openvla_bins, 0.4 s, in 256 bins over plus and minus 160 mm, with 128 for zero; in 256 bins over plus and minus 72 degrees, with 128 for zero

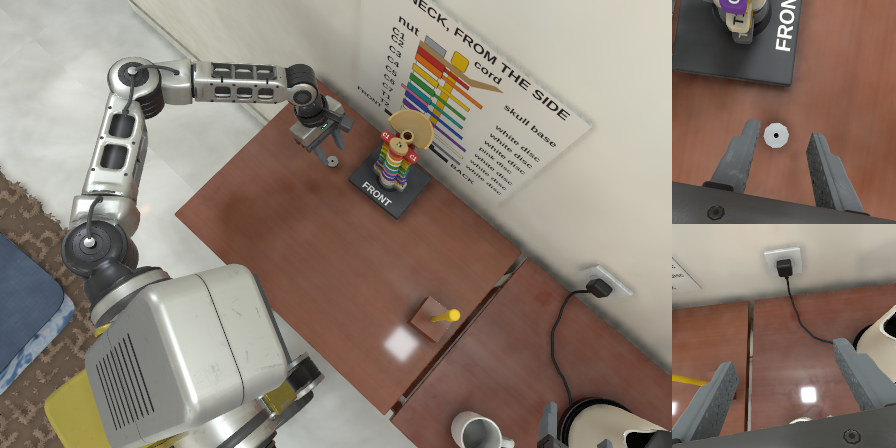R 350 300 711, 39 -38 84, 82 56 -13, 80. L -10 -162 1099, 28 48 83, -71 68 -16, 40. Base. Camera 1117, 0 -23 -97

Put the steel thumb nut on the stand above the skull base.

128 128 128 128 128 128 185 130 128 132 144 119 148 93 128 128 128
